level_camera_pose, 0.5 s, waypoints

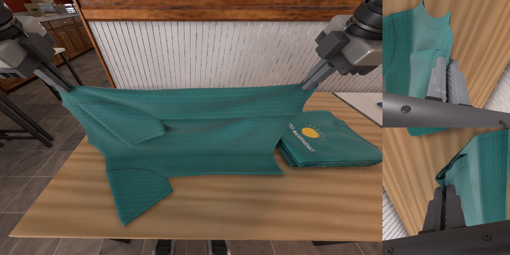R 297 156 314, -1 95 31, 2 31 -95, 3. L -314 156 302, -1 95 31, -2 -31 95, 4. Base. Head 0 45. Camera 1254, 0 71 71, 100 0 0
R574539329499595531502531405003 L421539325499595531498469595004 B500500500 E500500

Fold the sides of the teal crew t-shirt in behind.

R575548336499595532501532405000 L421548334499595532498468595000
